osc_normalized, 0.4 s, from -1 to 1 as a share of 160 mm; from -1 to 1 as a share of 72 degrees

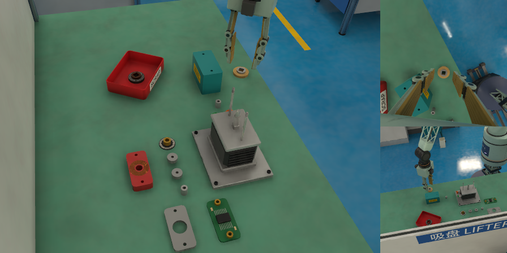R 808 201 61, 0 0 -100, -77 -63 0, 64. Base. Camera 102 818 732, 58 -36 -73, -50 -87 3

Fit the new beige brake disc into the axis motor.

[-0.005, 0.010, -0.169, 0.001, 0.002, 0.025, 0.27, 0.000, 0.000, 0.000]
